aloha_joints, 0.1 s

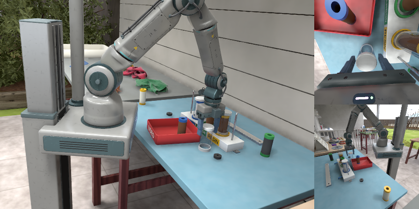R joints 7 37 26 120 -31 30 -75, 474 110 87, -1 0 -100, 89 46 -1, 70. Torso joints 545. Base. Camera 240 -913 557, 1 94 -34, 100 1 7
[0.119, 0.645, 0.455, 2.098, -0.546, 0.524, -1.307, 0.64, 0.545, 0.000, 0.000, 0.000]

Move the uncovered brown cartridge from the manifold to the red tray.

[0.141, 0.616, 0.482, 2.099, -0.524, 0.554, -1.326, 0.64, 0.545, 0.000, 0.000, 0.000]
